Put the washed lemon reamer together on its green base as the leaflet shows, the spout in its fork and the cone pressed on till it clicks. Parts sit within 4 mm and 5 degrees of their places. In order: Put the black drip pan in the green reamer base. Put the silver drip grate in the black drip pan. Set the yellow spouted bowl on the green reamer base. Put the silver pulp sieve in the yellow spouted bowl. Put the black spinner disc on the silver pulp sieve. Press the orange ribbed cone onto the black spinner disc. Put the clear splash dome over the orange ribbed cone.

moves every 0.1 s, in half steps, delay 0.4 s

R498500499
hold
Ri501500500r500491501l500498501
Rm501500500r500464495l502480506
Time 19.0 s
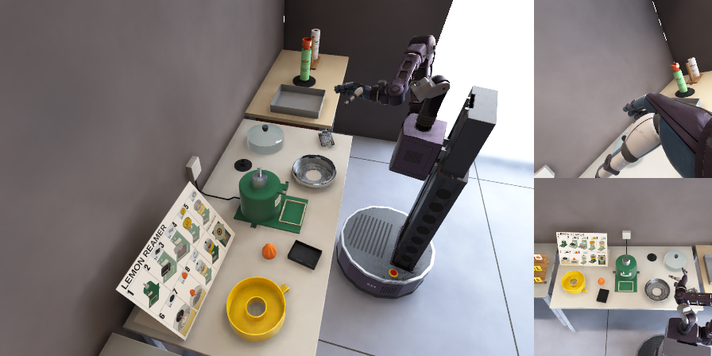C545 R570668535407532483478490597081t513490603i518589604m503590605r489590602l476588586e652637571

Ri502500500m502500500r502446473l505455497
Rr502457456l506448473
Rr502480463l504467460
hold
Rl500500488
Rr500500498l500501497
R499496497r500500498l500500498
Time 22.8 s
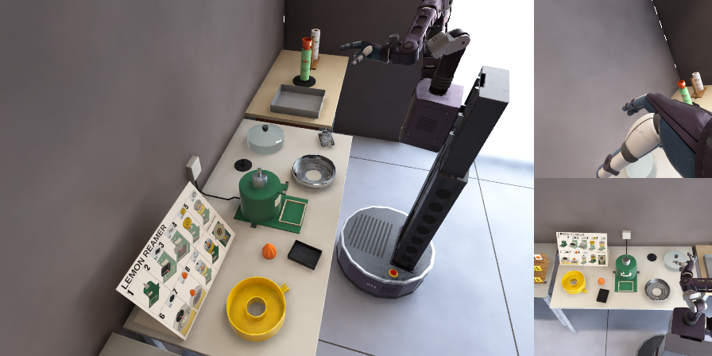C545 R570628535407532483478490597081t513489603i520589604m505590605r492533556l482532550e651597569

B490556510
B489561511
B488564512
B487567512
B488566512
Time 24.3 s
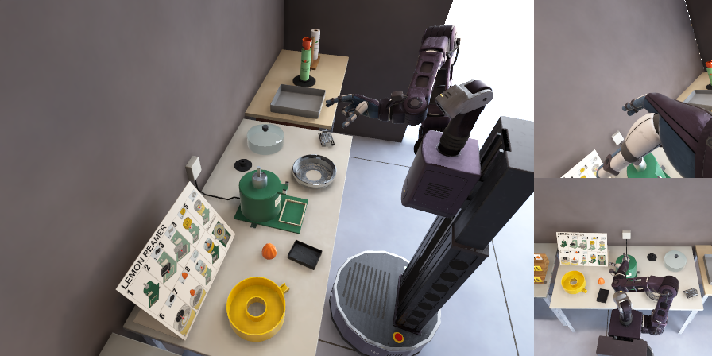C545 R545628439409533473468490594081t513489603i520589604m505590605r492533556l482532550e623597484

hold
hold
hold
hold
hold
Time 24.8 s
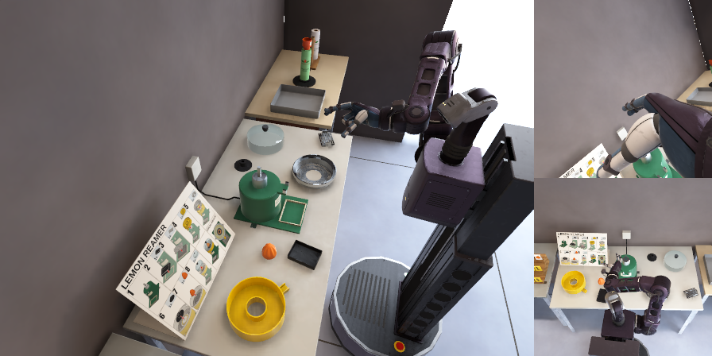C545 R544628436410532472468490594081t513489603i520589604m505590605r492533556l482532550e621597480

hold
hold
R498506496498500496500
R496520495495500490500
R494540494488498481500e487504506
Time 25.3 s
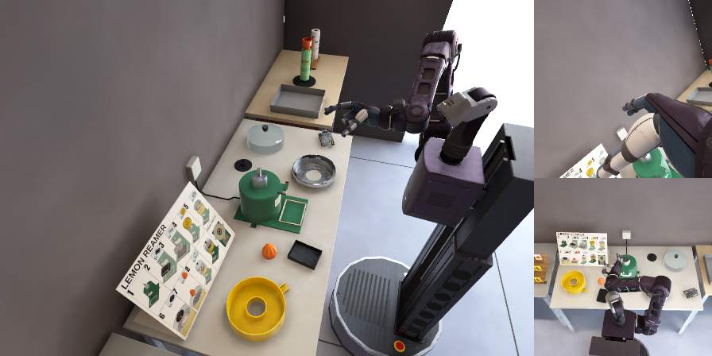C545 R544627435410532472467490594081t513489603i520589604m505590605r492533556l482532550e621597480

R494558491480496471500e481506507
R497576486472496461500e474510512
R502590478463498453500e465514514
R510600469457498445500e460518515
R519604458450498438500e453522518
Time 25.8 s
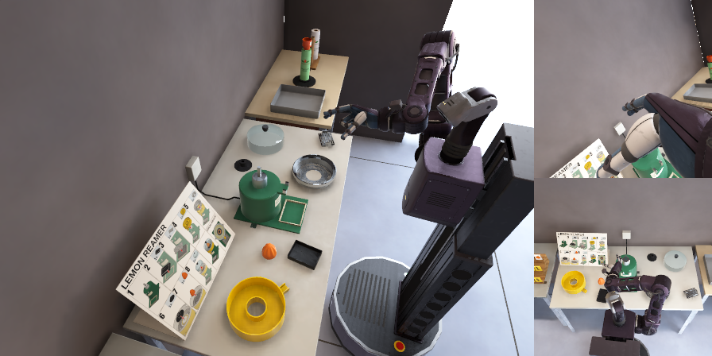C545 R544633435413539470466498594081t513489603i520589604m505590605r492533556l482532550e619598481

R533604448441502432500e448526522
R543598435432506429500e443532523
R551584423423512423500e440538524
R553562413418518420500e437546524
R550538406415526418500e435552525
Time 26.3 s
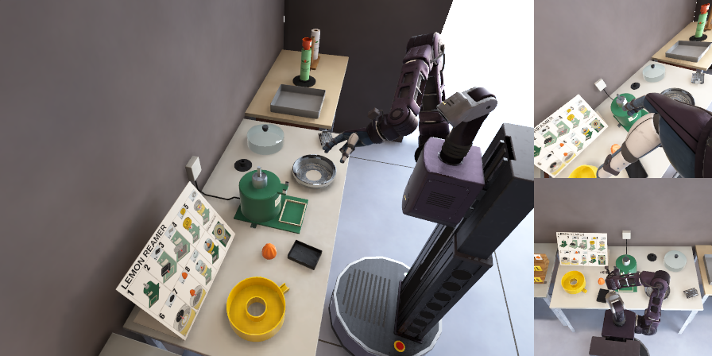C545 R548660425439559447478552583081t513489603i520589604m505590605r492533556l482532550e608602484

R538514406411536416500e435558525
R518492412412546414500e436564526
R492478422415556413500e437570524
R466476438421566412500e440576524
R438482456427574409500e443580523
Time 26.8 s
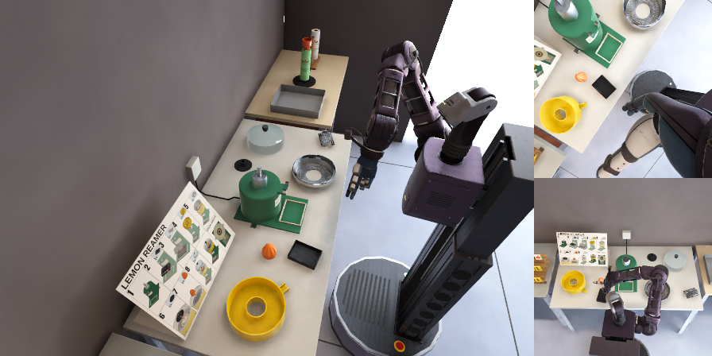C545 R560673406461545420532588534081t513489603i520589604m505590605r492533556l482532550e593613489

R418498477437578408500e448584522
R408522496450582407500
R407550512463584406500
R416576525472582405500e465584514
R434598534482576408500e469586511
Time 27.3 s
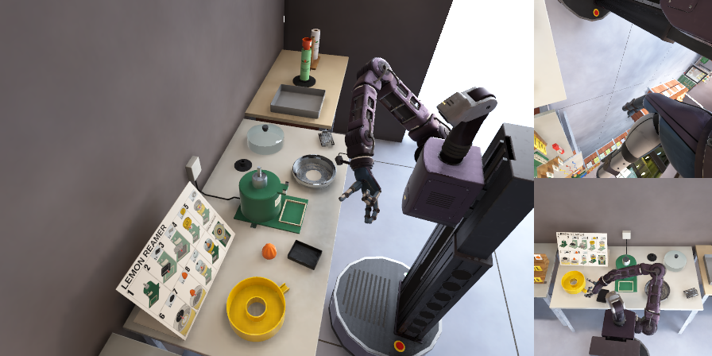C545 R552668390440525424579537451081t513489603i520589604m505590605r492533556l482532550e580630494

R456618541492570408500e475584510
R479622541500562410500e481576507
R504624538507554414500e485572505
R524614534510544421500e488564500
R539604529512536425500e493556503
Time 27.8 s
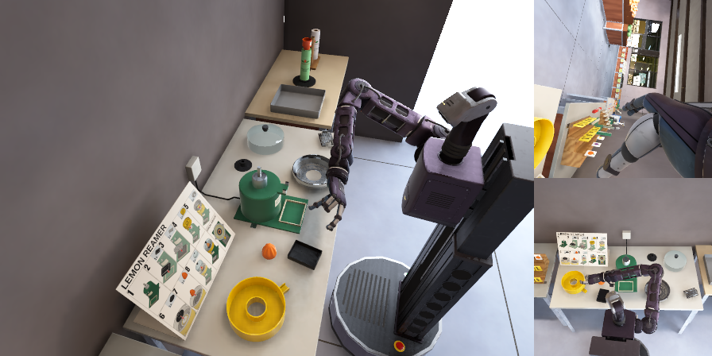C545 R532686396434564460527470408081t513489603i520589604m505590605r492533556l482532550e571650497

R546588524512528432500e496548500
R549572519513522442500e497542498
R546554513510516454500e498532499
R540542508509510463500e498524499
R530528505505506473500e498516496
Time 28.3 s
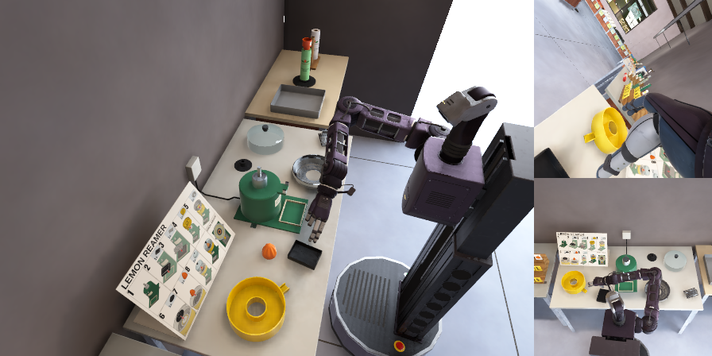C545 R537716406482597484467479408081t513489603i520589604m505590605r492533556l482532550e569666498

R518514502505504484500e499512497
R509504501e500504500
R503500499
hold
hold
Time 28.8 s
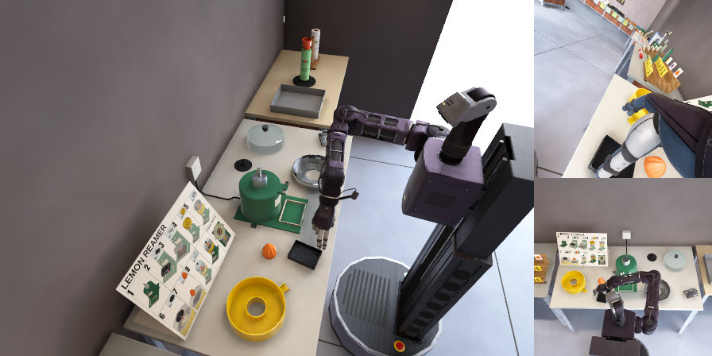C545 R548728410515599492453499412081t513489603i520589604m505590605r492533556l482532550e569672497

hold
hold
hold
R502498497
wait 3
R487508501
R472518506
R452528512
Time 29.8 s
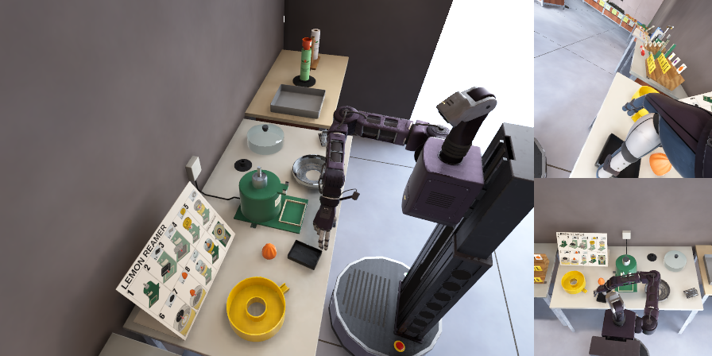C545 R548728410515599492453500412081t513489603i520589604m505590605r492533556l482532550e568672497

R437536517498500499500
R422544522
R417550523
R420550523
R433550517
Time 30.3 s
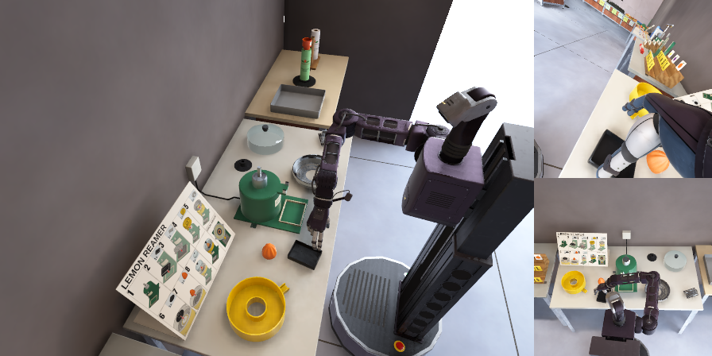C545 R538734412516598491453500412081t513489603i520589604m505590605r492533556l482532550e568677496

R458546511
R483540504
R497524501
hold
hold
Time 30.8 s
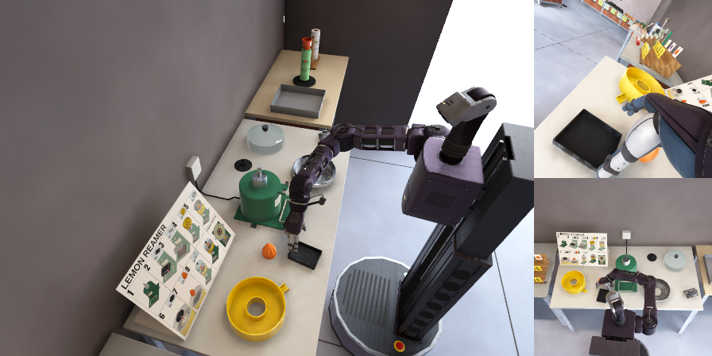C545 R522745417516598491453500412081t513489603i520589604m505590605r492533556l482532550e568688490

hold
R501516498
R503534499502500501500e500512493
R504548498
R502548497
R501542498
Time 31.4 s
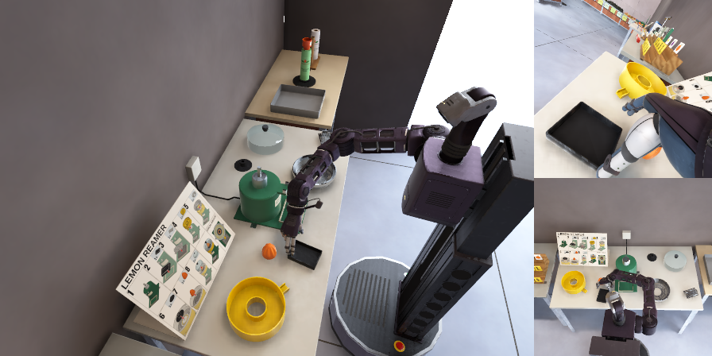C545 R522749417516598491453500412081t513489603i520589604m505590605r492533556l482532550e568691489

R501528498
R501514498
hold
hold
hold
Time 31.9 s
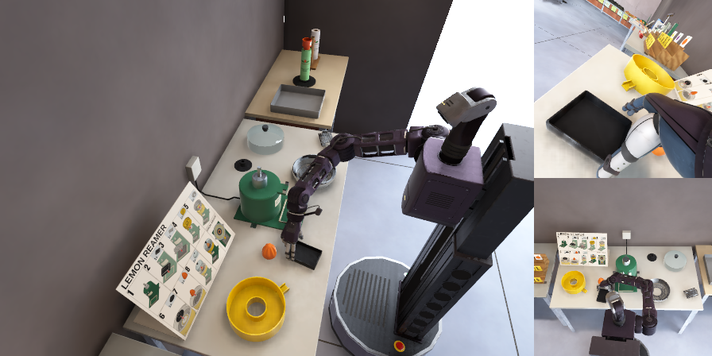C545 R522760417516598492453500412081t513489603i520589604m505590605r492533556l482532550e569697487

Rt500505501i500492501m500495500
hold
Rm500495500
Ri500501500m500495500
Ri500501500m500495500
Rt500503501i500498501m500499500
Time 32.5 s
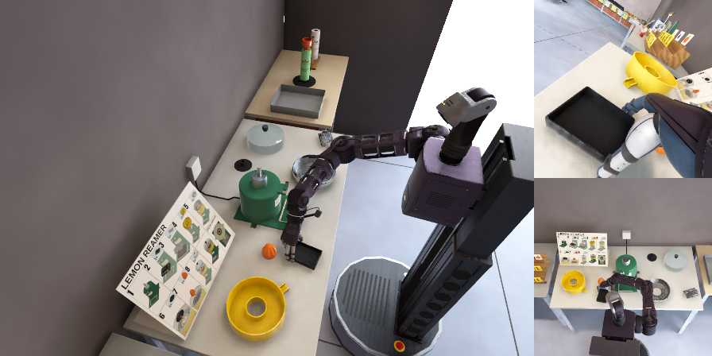C545 R522760417515598492453500412080t513492604i520583605m505586605r492533556l482532550e569697486

Rt500514502i500492501m500495500r500501499l500501499
Rt500525502i499487501m500490500r500500497l501500498
Rt501533501i499484501m500485500l501500498
Rt501531501l501500498
R501492498i499483501m500484499r500500497l501500498
R501480498
R500466500t501530500l500500498
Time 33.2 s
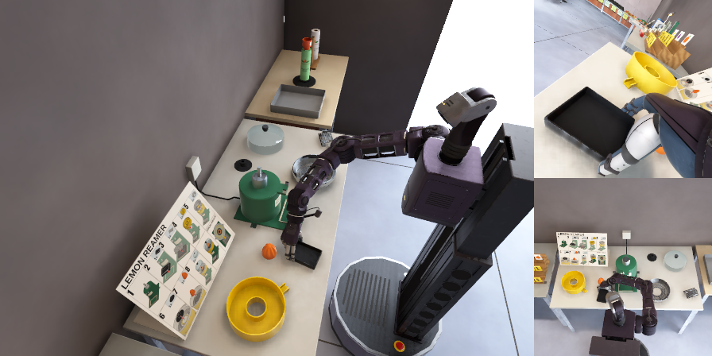C545 R522760417515598492453500412075t512495604i520583605m505583605r492533554l482533549e569697486

R501452498r500500498l500500498
R503448499
R503454499t502531500r500500498l500501498
R500470500
R501486498
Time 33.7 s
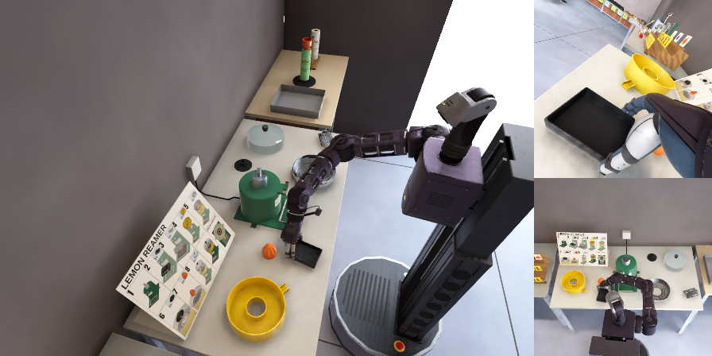C545 R522754417515599492453500412075t512495604i520582605m505582605r492533551l482533546e568694488

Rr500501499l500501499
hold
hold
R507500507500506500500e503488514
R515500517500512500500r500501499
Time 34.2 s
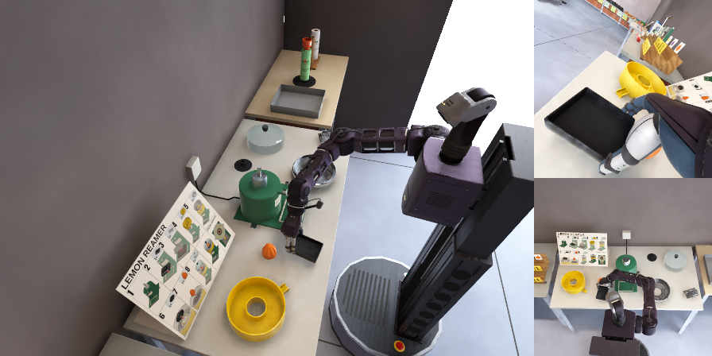C545 R522748417515598492453500412075t513495604i520582605m505582605r492533549l482534544e568690490

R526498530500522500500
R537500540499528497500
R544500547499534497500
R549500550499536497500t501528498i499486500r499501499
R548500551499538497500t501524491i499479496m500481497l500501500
